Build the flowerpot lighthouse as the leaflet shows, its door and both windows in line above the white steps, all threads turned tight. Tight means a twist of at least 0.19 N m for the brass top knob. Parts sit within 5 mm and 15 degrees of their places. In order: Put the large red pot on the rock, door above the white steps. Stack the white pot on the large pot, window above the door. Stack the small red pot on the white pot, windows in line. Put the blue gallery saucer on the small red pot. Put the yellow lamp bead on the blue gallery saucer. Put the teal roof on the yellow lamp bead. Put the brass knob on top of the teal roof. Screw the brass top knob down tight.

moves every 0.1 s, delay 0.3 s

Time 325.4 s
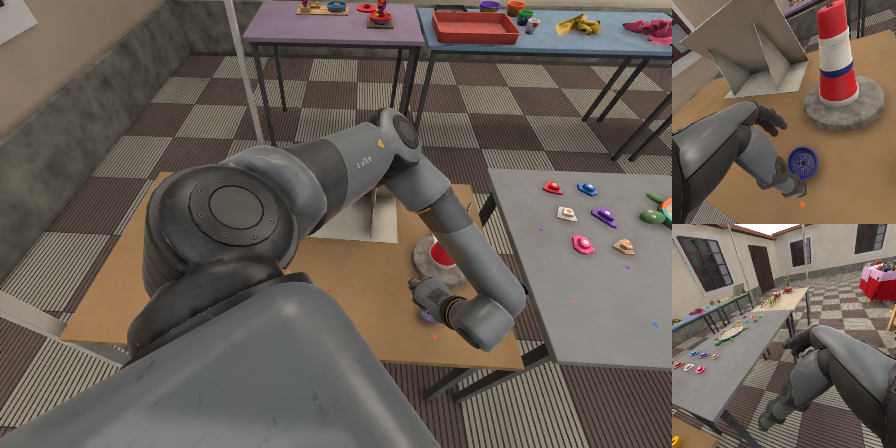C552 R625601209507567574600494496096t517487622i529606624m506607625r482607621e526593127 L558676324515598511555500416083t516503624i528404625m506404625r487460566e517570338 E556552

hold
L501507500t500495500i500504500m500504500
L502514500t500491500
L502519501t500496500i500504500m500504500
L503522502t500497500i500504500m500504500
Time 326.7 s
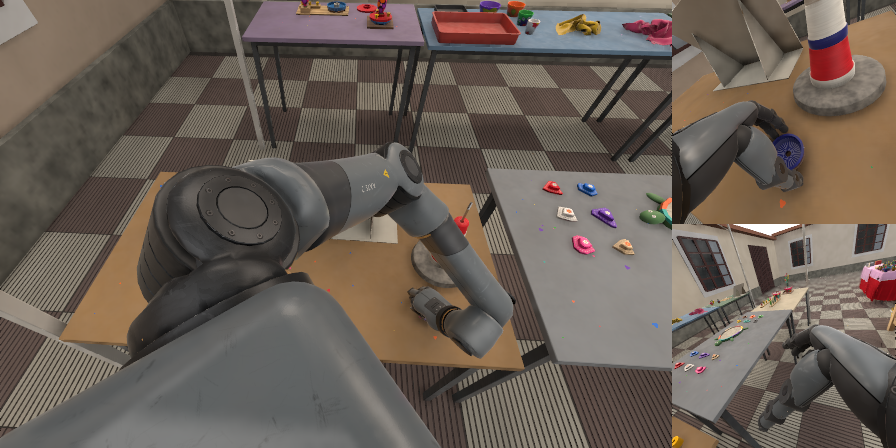C552 R625601209507567574600494496096t517487622i529606624m506607625r482607621e526593127 L560690325515598511555500417064t517493624i527412625m506412624r487460567e519580332 E556552

Lm500496501r500500501
Lm500495501
L499503501
L499504501
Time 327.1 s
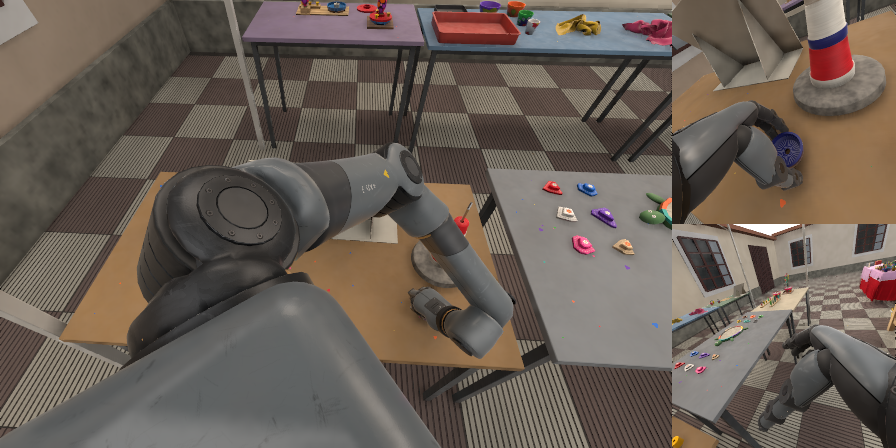C552 R625601209507567574600494496096t517487622i529606624m506607625r482607621e526593127 L561690324515598511555500417061t517492624i527414625m506415624r487460567e519580332 E556552

L500500501m500495501
hold
Lm500496500
hold
hold
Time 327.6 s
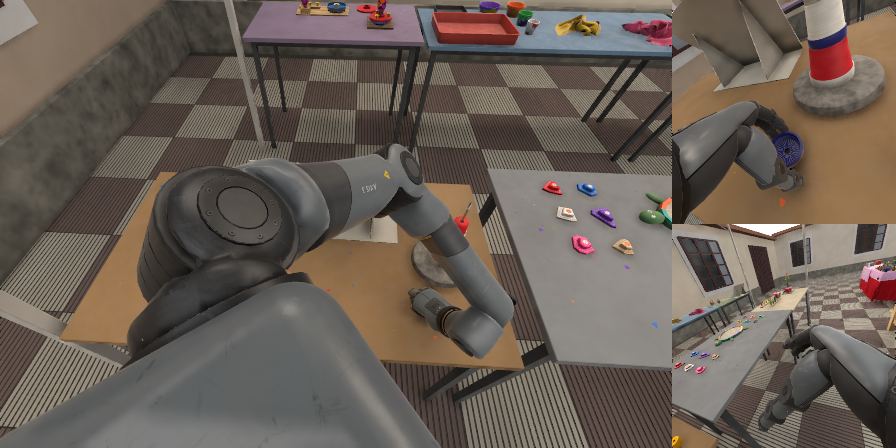C552 R625601209507567574600494496096t517487622i529606624m506607625r482607621e526593127 L561690324515598511555501417064t517494624i527413625m506413625r487460567e519580332 E556552

hold
L499500501499500500500t500498500i500503500m500503500
L499499501t500497500i500504500m500505500
L499499500i500504500m500505500
Lt500497500i500505500m500505500
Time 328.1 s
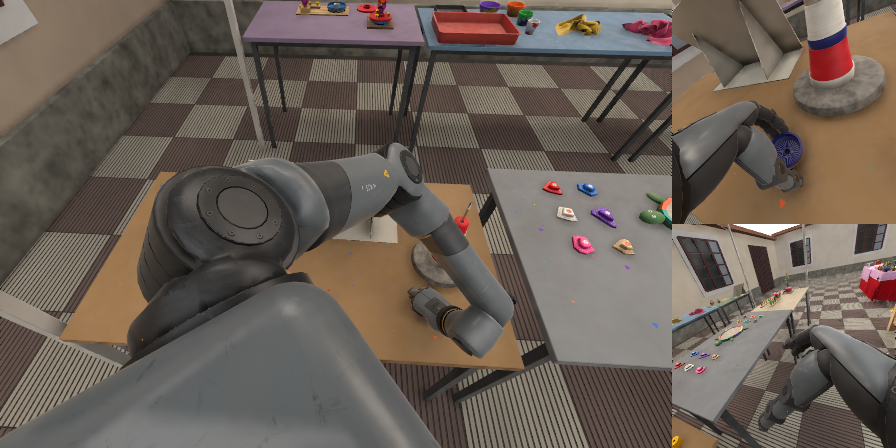C552 R625601209507567574600494496096t517487622i529606624m506607625r482607621e526593127 L561690325515598511555500417066t517494624i527413625m506410625r487460567e519580332 E556552

Lt500497500i500505500m500505500
Lt500497500i500505500m500505500
Lt500497500i500505500m500505500
Lt500501500i500500499m500505500
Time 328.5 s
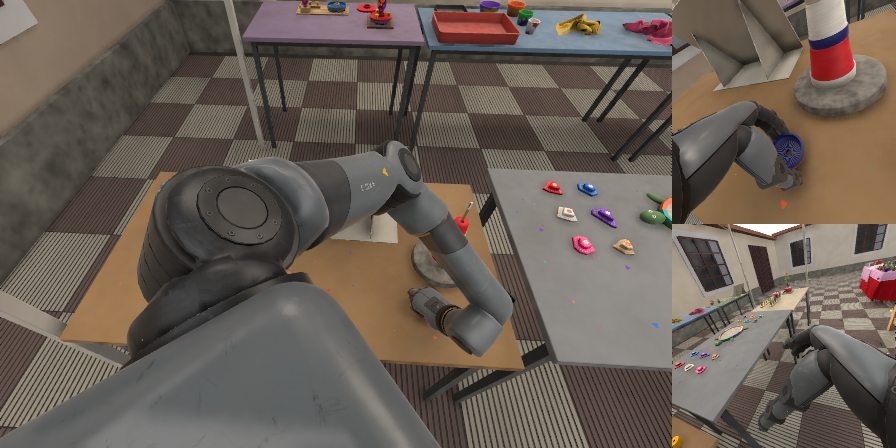C552 R625601209507567574600494496096t517487622i529606624m506607625r482607621e526593126 L560690325515598510555500417058t517491624i527418625m506416625r487460567e519580333 E556552

Li500499500m500505500
Lm500505500
Lt500495499i500502500m500502499
Lt501485498i499507499m500504498r500500498
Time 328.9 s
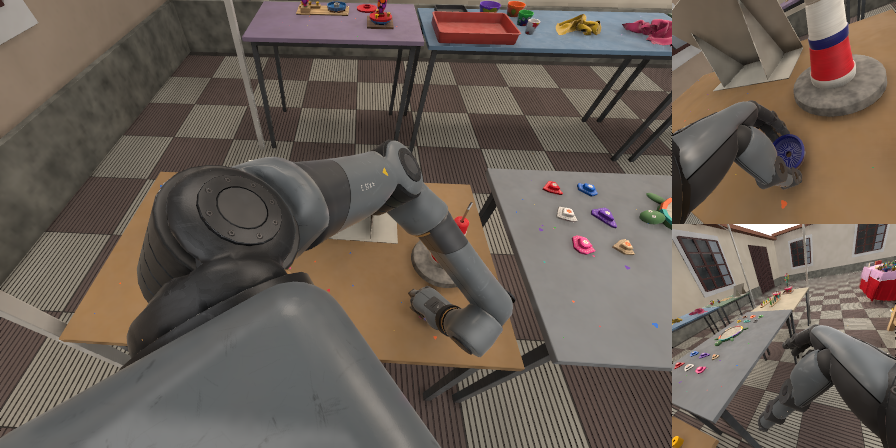C552 R625601209507567574600494496096t517487622i529606624m506607625r482607621e526593127 L560690325515598510555500417051t517490624i526422625m506422625r487460567e519580333 E556552

Lt501476497i499511498m500508497r500500497
Lt501477497i499511498m500511497r500500497
Lt502476496i499514498m500513497r500500497
L500498500r500500497
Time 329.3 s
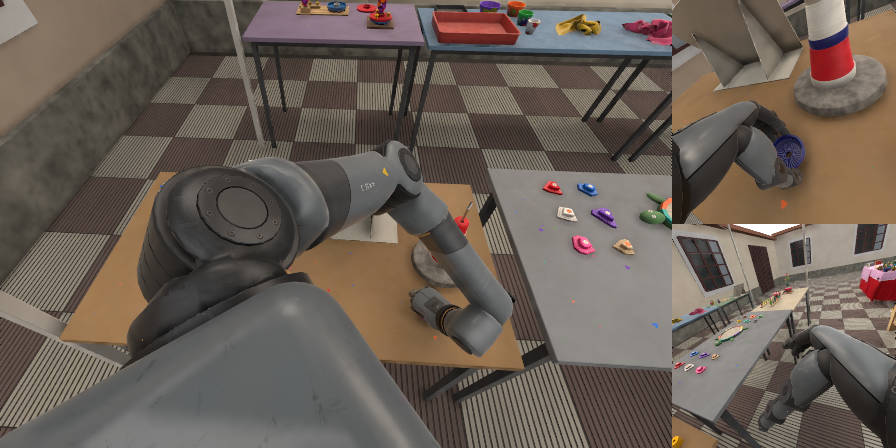C552 R625601209507567574600494496096t517487622i529606624m506607625r482607621e526593127 L560690325515598510555500417050t517489624i526422625m506424625r487460566e519580333 E556552

L500487500m500513497r500500497
L500472501500498500500r500500497
L501458503500496500500
L502449505499494500500r500499497
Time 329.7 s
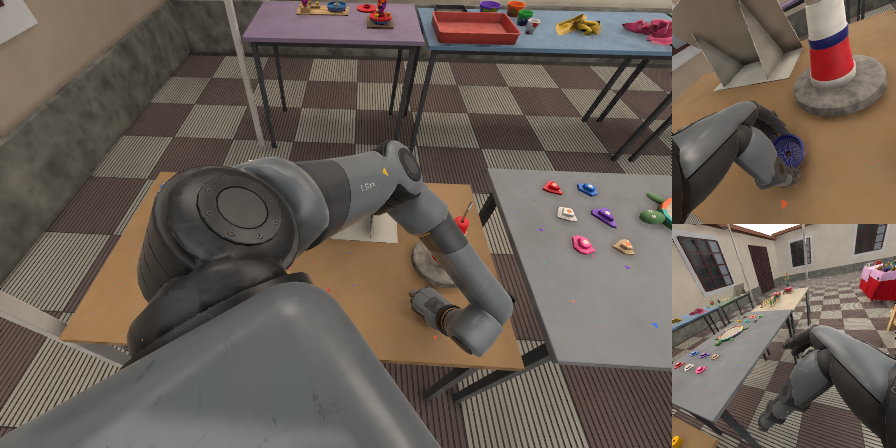C552 R625601209507567574600494496096t517487622i529606624m506607625r482607621e526593127 L560690325515598510555500417046t516487623i526423624m506425624r487460562e519579333 E556552

L503444508499492500500
L503442510500490501500
L505442514500489501500r500499499
L507444519500489500500
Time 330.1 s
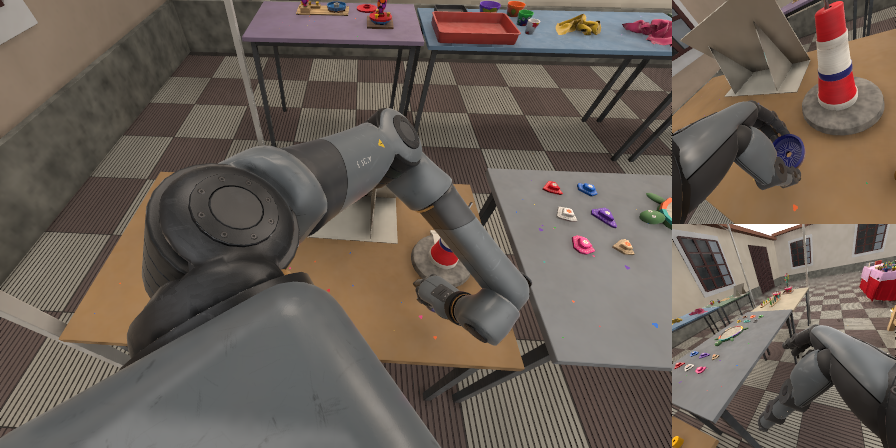C552 R625601209507567574600494496096t517487622i529606624m506607625r482607621e526593127 L561673326515598510560499420046t516487623i526423624m506425624r487459559e516569339 E556552

L509447525500489500500
L510450529500489501500
L511454533500489500500
L511459533500490500500
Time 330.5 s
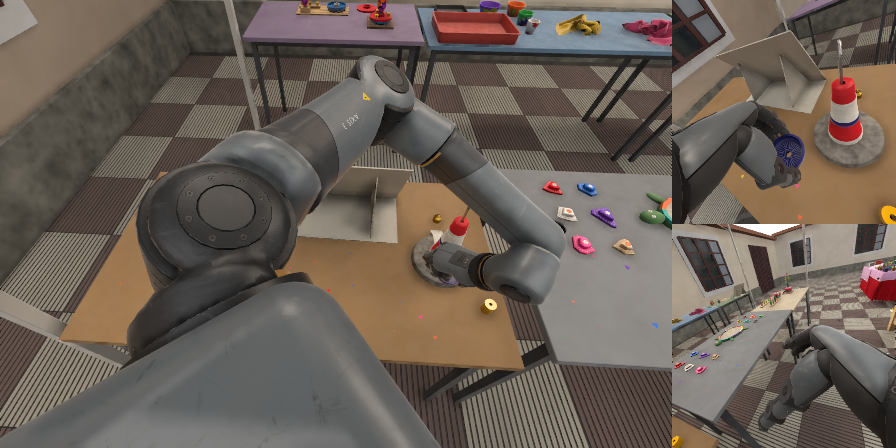C552 R625601209507567574600494496096t517487622i529606624m506607625r482607621e526593127 L563647332513598512571499430046t516487623i526423624m506425624r487458557e512554345 E556552

L509470528500492500500
L507481521500495500500
L504490513500497500500
L502495506
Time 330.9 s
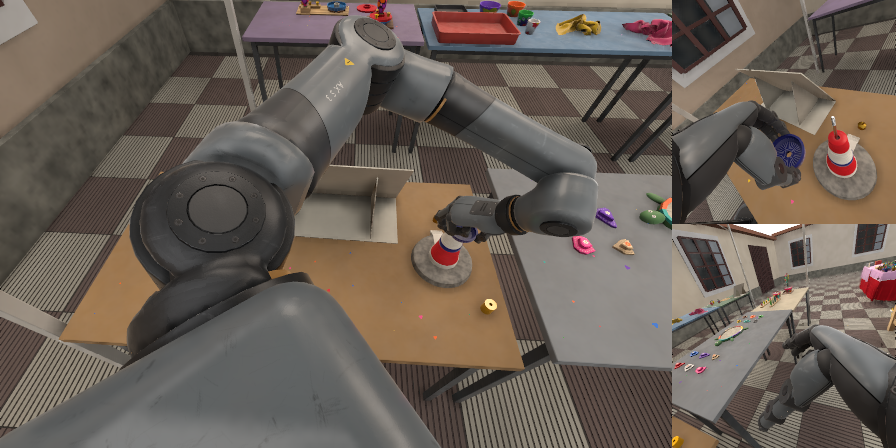C552 R625601209507567574600494496096t517487622i529606624m506607625r482607621e526593127 L567627346511598514582499443046t516487623i526423624m506425624r486458557e508545348 E556552

L501498502501500500500
L500499501
hold
hold
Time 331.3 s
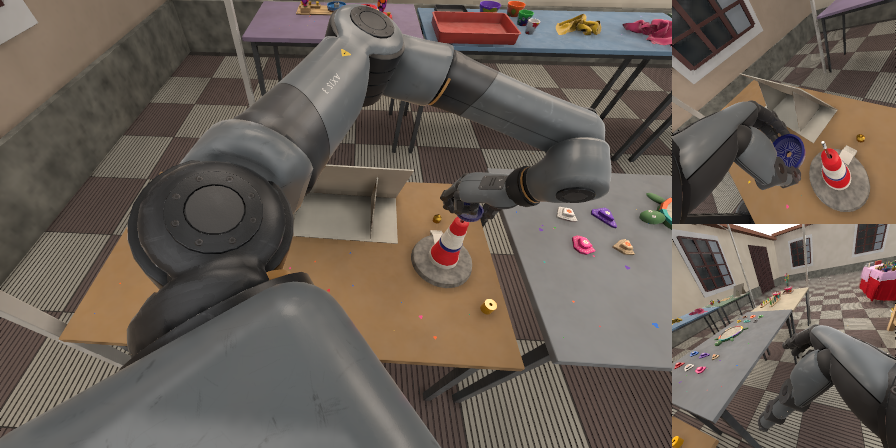C552 R625601209507567574600494496096t517487622i529606624m506607625r482607621e526593127 L569621352510599514585499447046t516487623i526423624m506425624r486458557e507543348 E556552

hold
L503500505
L507500511501500500500
L511500517
L513500520501500500500
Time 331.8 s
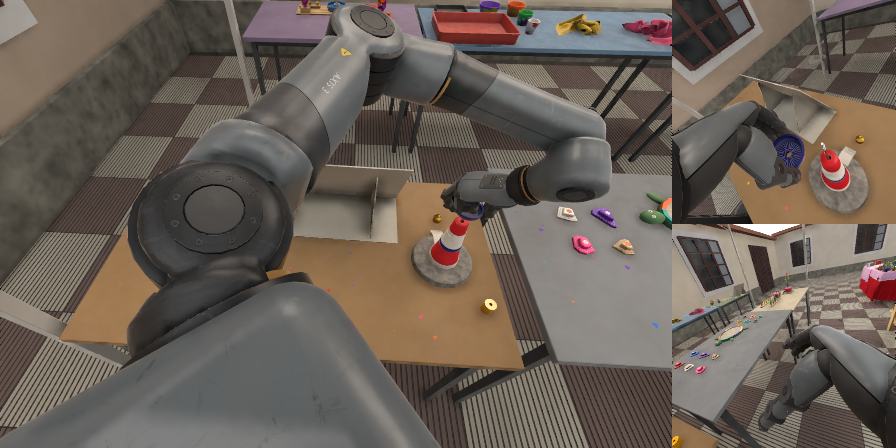C552 R625601209507567574600494496096t517487622i529606624m506607625r482607621e526593127 L570621353510598515585500447046t516487623i526423624m506425624r486458557e507542348 E556552

L512502520502500500500
L511505518
L506507510
L501508503
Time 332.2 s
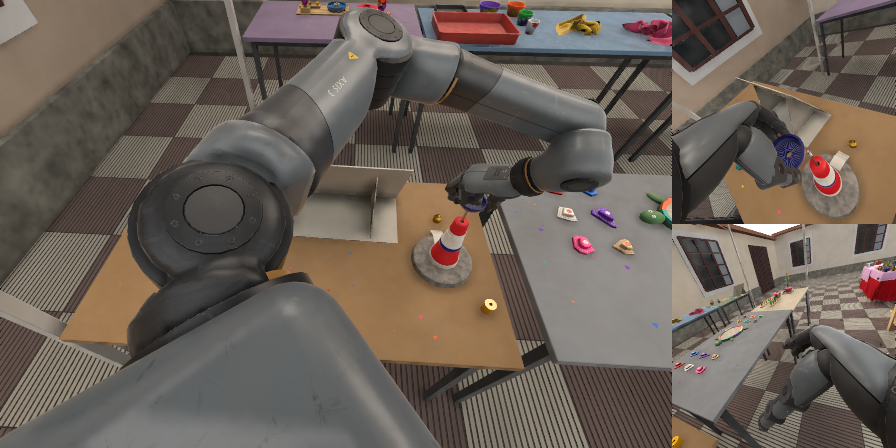C552 R625601209507567574600494496096t517487622i529606624m506607625r482607621e526593127 L574621360510598516585500447046t516487623i526423624m506425624r486458557e510543346 E556552

L500509500
L500509500
L500506500
hold
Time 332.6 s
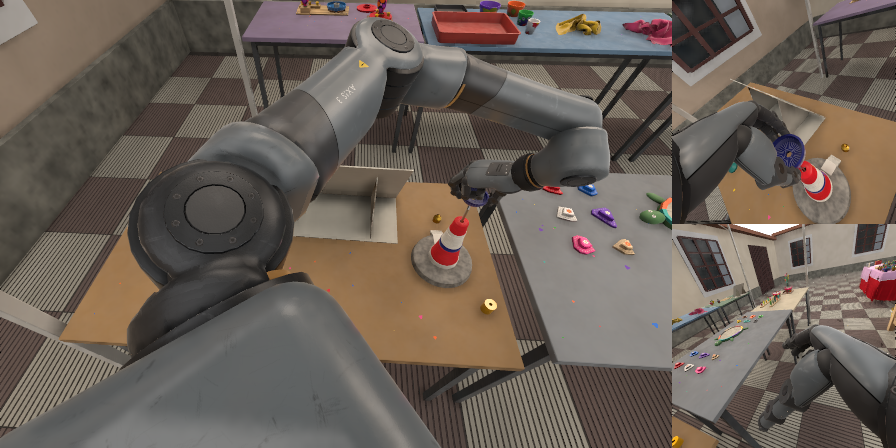C552 R625601209507567574600494496096t517487622i529606624m506607625r482607621e526593127 L577624365509598517585501447046t516487623i526423624m506425624r486458557e513545345 E556552

hold
hold
L499515500
L500530500
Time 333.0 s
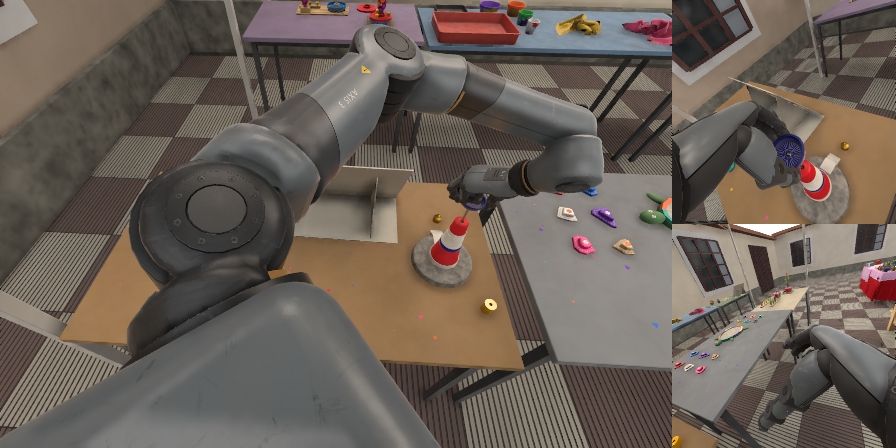C552 R625601209507567574600494496096t517487622i529606624m506607625r482607621e526593127 L577627365510598517585501447046t516487623i526423624m506425624r486458557e513547345 E556552

L501535500
L501530501
L500521500
L499512499
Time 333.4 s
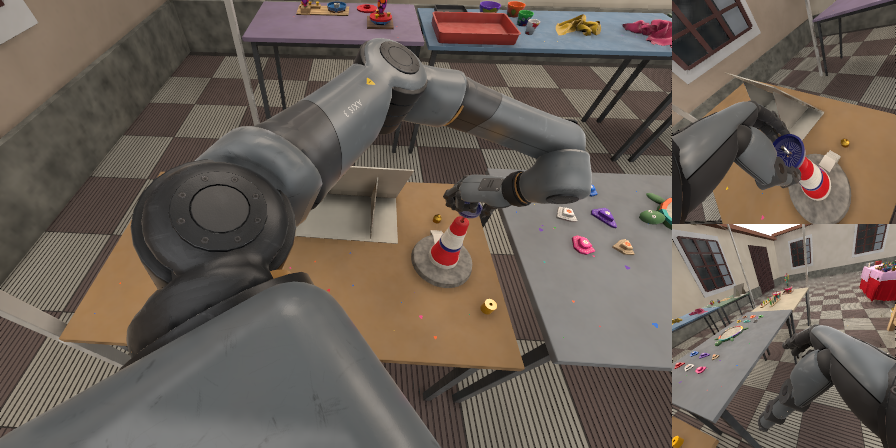C552 R625601209507567574600494496096t517487622i529606624m506607625r482607621e526593127 L577633365510598517585501447046t516487623i526423624m506425624r486458557e515550344 E556552

hold
L499501500
hold
hold
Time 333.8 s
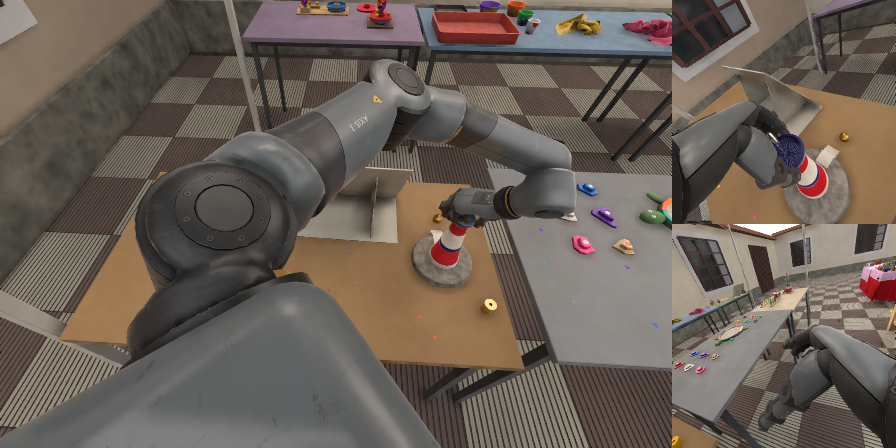C552 R625601209507567574600494496096t517487622i529606624m506607625r482607621e526593126 L577643365510598518585501447046t516487623i526423624m506425624r486458557e517556342 E556552

Lt501480498i499510499m500510498
Lt500492499i500504499m500504499
Lt500501500i500499500m500499500
hold
Lt500502500i500498500m500498500
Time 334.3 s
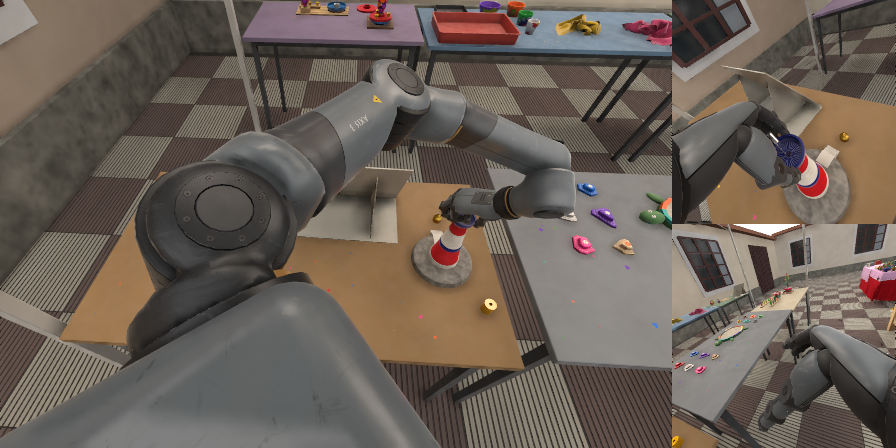C552 R625601209507567574600494496096t517487622i529606624m506607625r482607621e526593127 L577643365510598518585501447046t516487624i526424625m506425624r486458557e517556342 E556552

Lt500502500i500498500m500497500
Lt500505500i501494500m500494500r500500501
Lt501509500i501490500m500487500r500501505
Lt501506500i501491500r500501505
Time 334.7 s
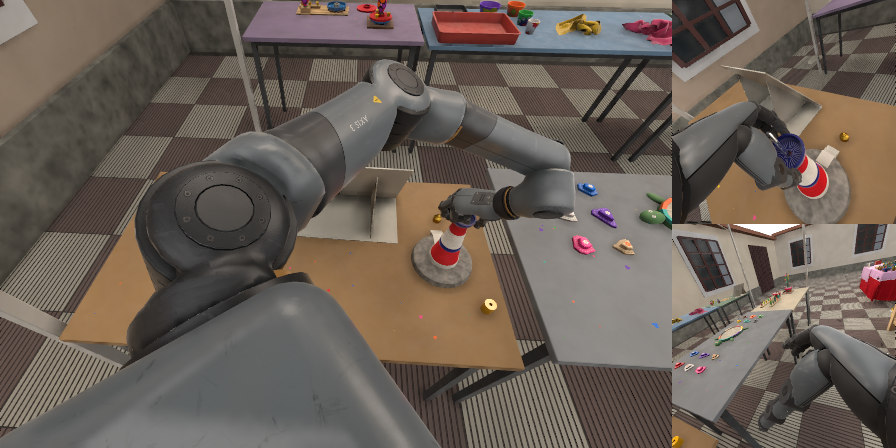C552 R625601209507567574600494496096t517487622i529606624m506607625r482607621e526593127 L577644365510598517585501447051t516490623i526421624m506423624r486458557e517556342 E556552

Lr500501505
Lr500501505
Lr500501504
Lt500499500r500500503
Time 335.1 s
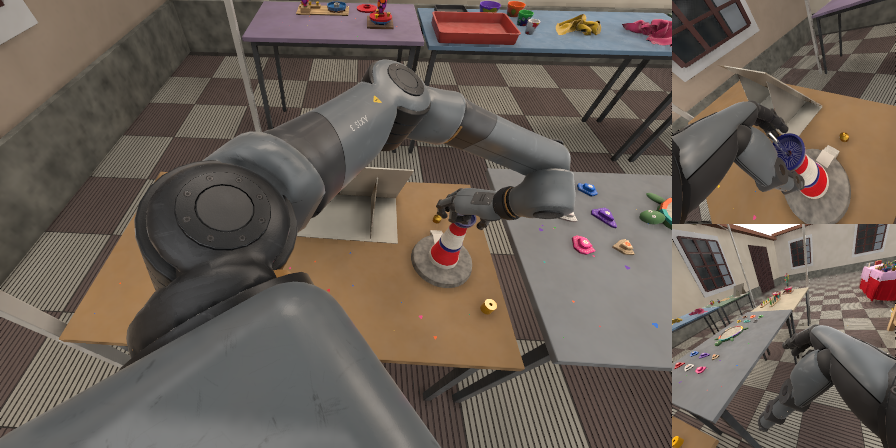C552 R625601209507567574600494496096t517487622i529606624m506607625r482607621e526593127 L577644365510598517585501447069t517497624i527411625m506411624r487459561e517556342 E556552

hold
L500499500r500500501
L500498500
L500496500
L499487499
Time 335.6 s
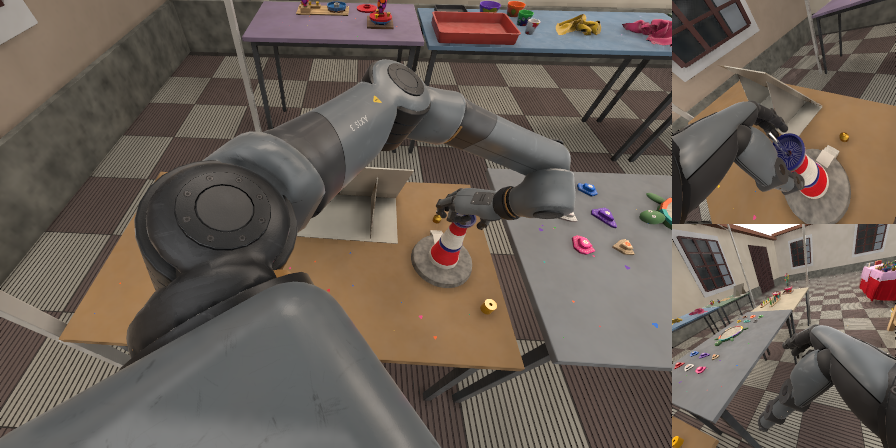C552 R625601209507567574600494496096t517487622i529606624m506607625r482607621e526593127 L577643365510598517585501447070t517497623i527411624m506410624r487459566e517556342 E556552

L498476497500501500500
L494466489500504500500
L490463480501508500500
L497480468501516499500
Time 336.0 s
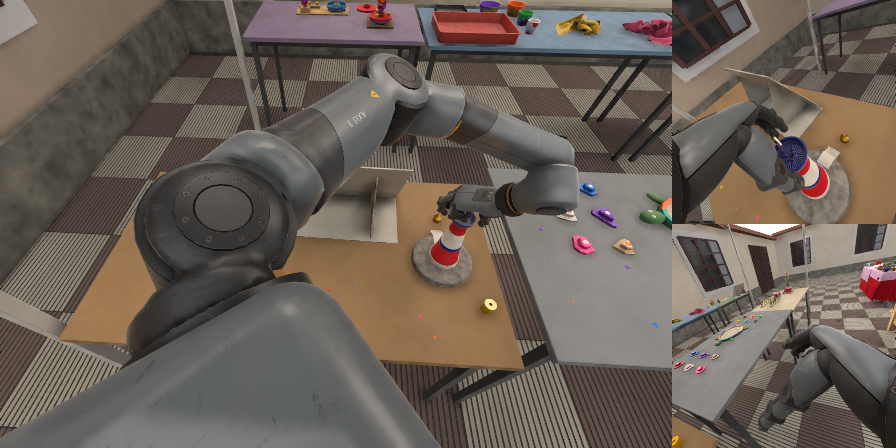C552 R625601209507567574600494496096t517487622i529606624m506607625r482607621e526593126 L577639364510598517585501447070t517496623i527411624m506410624r487460567e516554343 E556552

L508504458501522499500
L518523457501524499500
L524533461501523499500
L524539466501523499500
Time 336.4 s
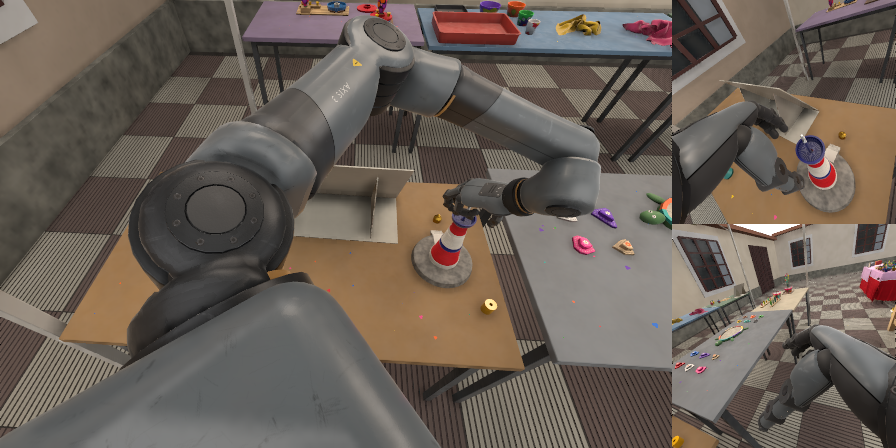C552 R625601209507567574600494496096t517487622i529606624m506607625r482607621e526593127 L576629353514598516574501432070t517496623i527411624m506410624r487460567e511545346 E556552

L522541470500523498500
L519544474500522498500
L517548480500521498500
L516549487500519498500
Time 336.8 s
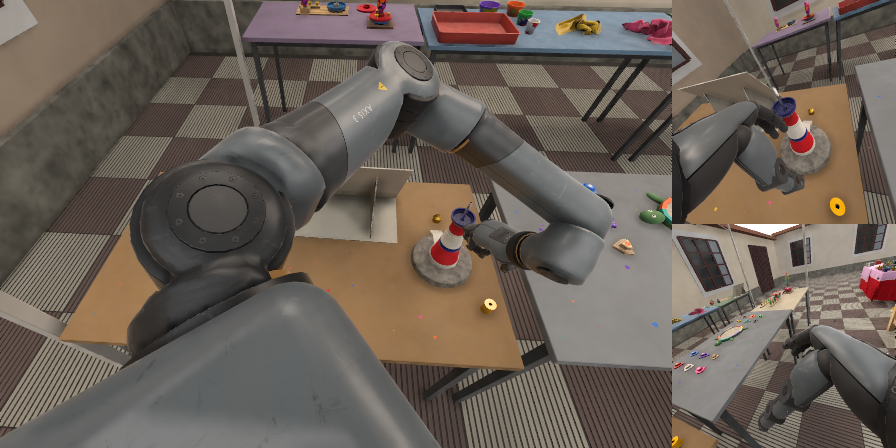C552 R625601209507567574600494496096t517487622i529606624m506607625r482607621e525593127 L585644337521597511545501411070t517496623i527411624m506410624r487460567e518550342 E556552

L514545494500516498500
L510535498500511499500
L506524500500507499500
L503514501
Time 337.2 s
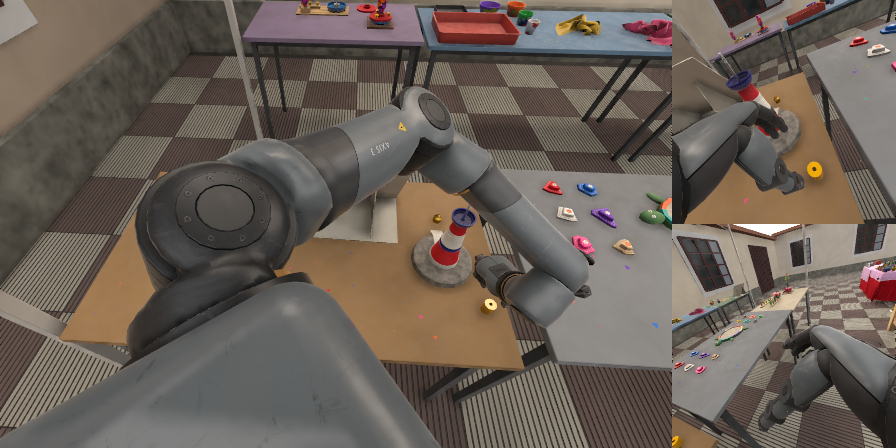C552 R625601209507567574600494496096t517487622i529606624m506607625r482607621e526593127 L592662329525597505519500402070t517496623i527411624m506410624r487460567e525561335 E556552

L500506501500501499500
hold
L500500501500500500500
hold
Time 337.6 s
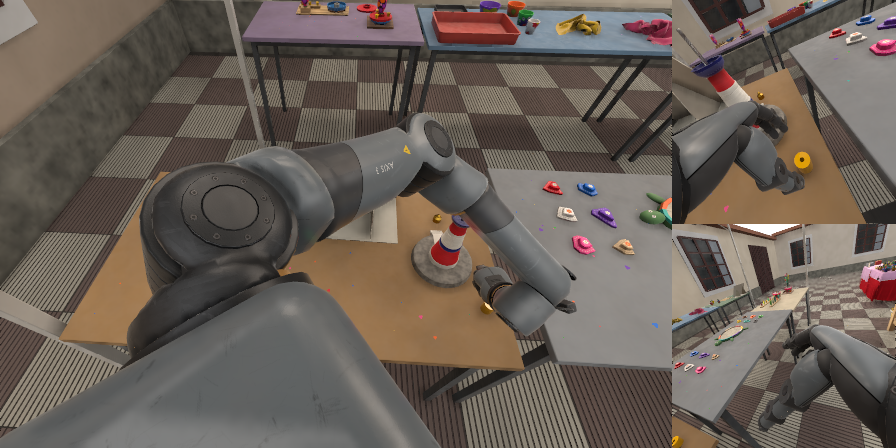C552 R625601209507567574600494496096t517487622i529606624m506607625r482607621e526593127 L596674327527596501506500400070t517496623i527411624m506410624r487460567e526568332 E556552

hold
L501502500t500497500i500503500m500502500
L501505500t500494500i499506500m500505500
L502508500m500505500
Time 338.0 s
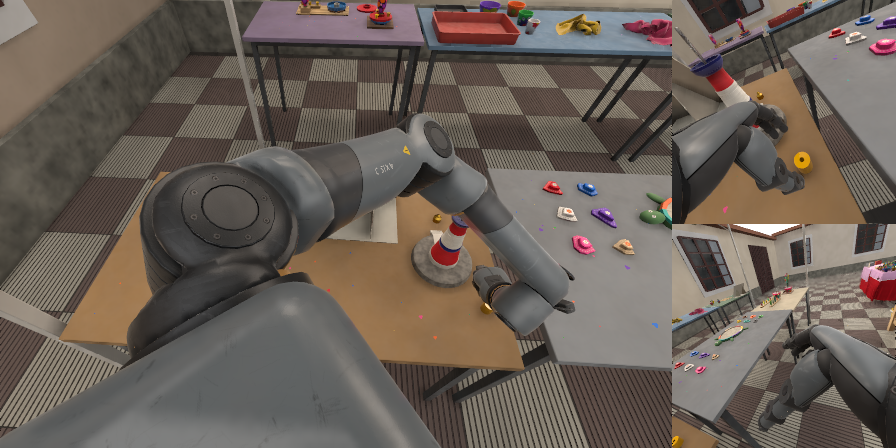C552 R625601209507567574600494496096t517487622i529606624m506607625r482607621e526593127 L595674328527596501506500400070t517496623i527411624m506410624r487460567e526568332 E556552

L503511499t500495500i499506500m500505500
L503512499t500495500i499505500m500505500
L503512500i500505500m500505500
L503512500t500496500i500505500m500505500
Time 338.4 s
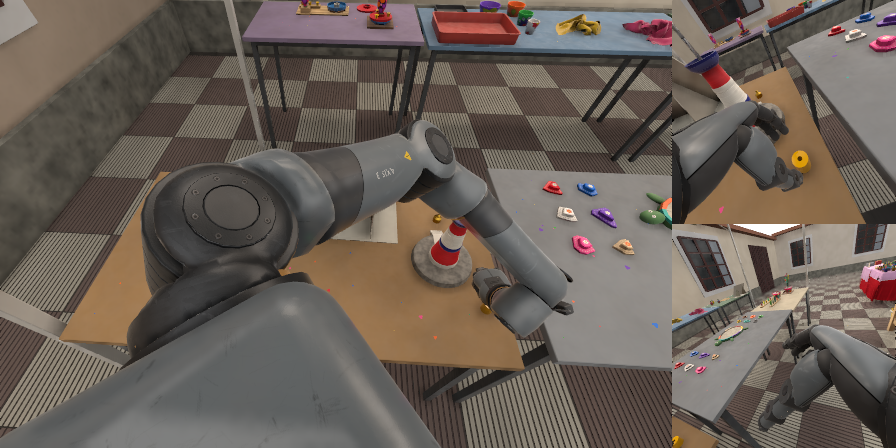C552 R625601209507567574600494496096t517487622i529606624m506607625r482607621e526593127 L596677328527596501506500400059t517491624i527416624m506415624r487460567e527570330 E556552

L503512500t500496500i500505500m500505500
L503511500t500496500i500505500m500505500
L503509501t500496500i500505500m500505500
L502507500t500496500i500505500m500505500
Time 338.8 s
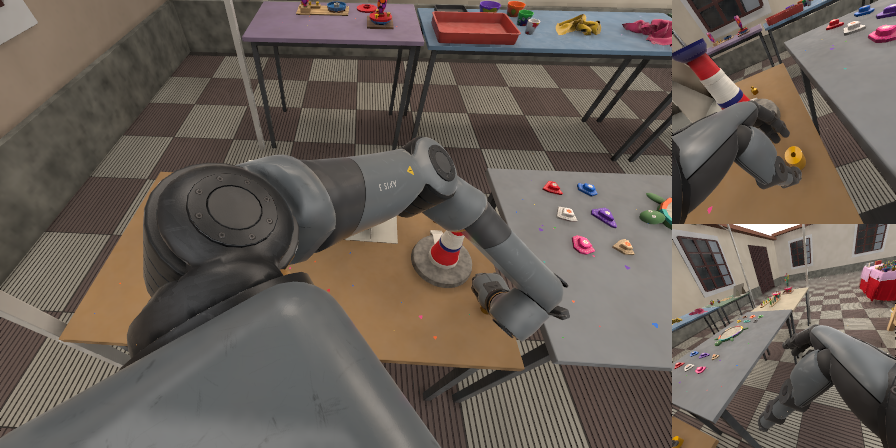C552 R625601209507567574600494496096t517487622i529606624m506607625r482607621e526593127 L598682327527596501506500400048t517486624i526423625m506421624r487460567e528574327 E556552

L501506500t499496500i500504500m500505500
L501504500t499496500i500504500m500505500
L501502500t500496500i500504500m500505500
Lt500496500i500504500m500505500
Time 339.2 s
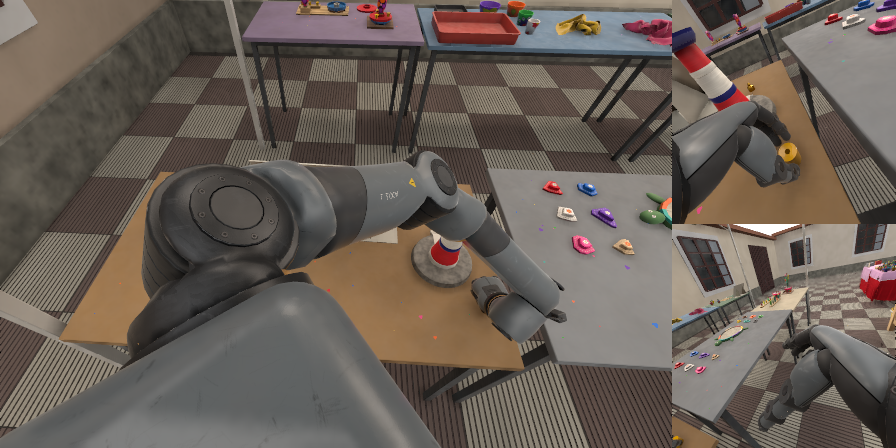C552 R625601209507567574600494496096t517487622i529606624m506607625r482607621e526593127 L599686328527596501506500400037t517482624i526429625m506427624r487460567e529578324 E556552

Lt500496500i500504500m500505500
Lt500495500i500505500m500505500
Lt501500500i500499500m500505500
Lt500496499i500502499m500501499
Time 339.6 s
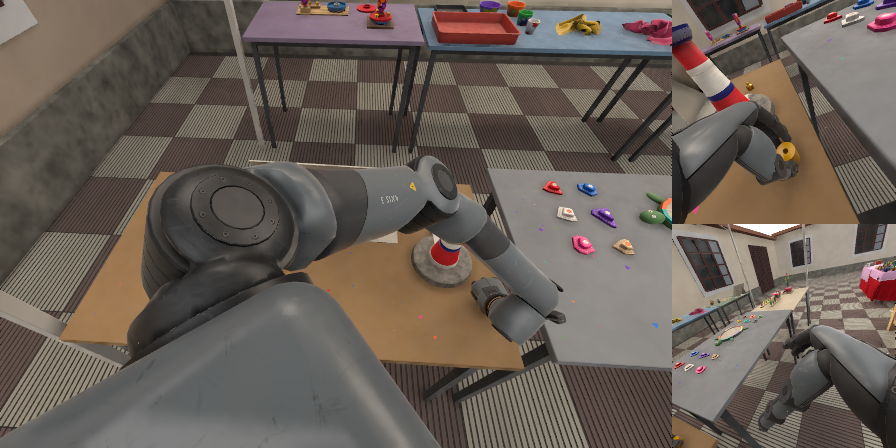C552 R625601209507567574600494496096t517487622i529606624m506607625r482607621e526593127 L599687327527596501506500400028t517478624i525433625m506433624r487460567e529579323 E556552

Lt501488497i500505498m500503498r500500498
Lt501482496i499508498m500505497r500500497
Lt501487497i500506499m500505498r500500497
Li499507499m500506498r500500497
